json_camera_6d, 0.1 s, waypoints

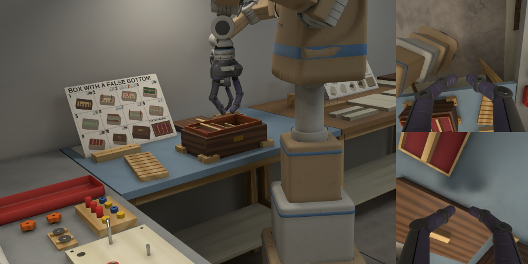R 114 -114 2129, 8 96 27, 85 8 -52, 22, tips 0 -20 146, 0 19 146. L 87 -66 1348, 7 96 27, -89 18 -42, 14, tips 0 15 146, 0 -15 146. Base. Camera 1381, -7 -96 -27
{"right": {"position": [0.114, -0.114, 2.129], "rotation": [0.519, -0.266, 0.812, 0.851, 0.075, -0.519], "gripper": 0.022, "thumb": [0.000, -0.020, 0.146], "index": [0.000, 0.019, 0.146]}, "left": {"position": [0.087, -0.066, 1.348], "rotation": [0.454, 0.207, -0.867, -0.888, 0.185, -0.421], "gripper": 0.014, "thumb": [0.000, 0.015, 0.146], "index": [0.000, -0.015, 0.146]}, "base": [0.000, 0.000, 0.000]}

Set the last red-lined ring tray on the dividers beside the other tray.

{"right": {"position": [0.128, -0.122, 2.206], "rotation": [0.699, -0.245, 0.672, 0.712, 0.140, -0.688], "gripper": 0.022, "thumb": [0.000, -0.020, 0.146], "index": [0.000, 0.019, 0.147]}, "left": {"position": [0.087, -0.066, 1.348], "rotation": [0.464, 0.207, -0.861, -0.883, 0.183, -0.432], "gripper": 0.014, "thumb": [0.000, 0.015, 0.146], "index": [0.000, -0.015, 0.147]}, "base": [0.000, 0.000, 0.001]}
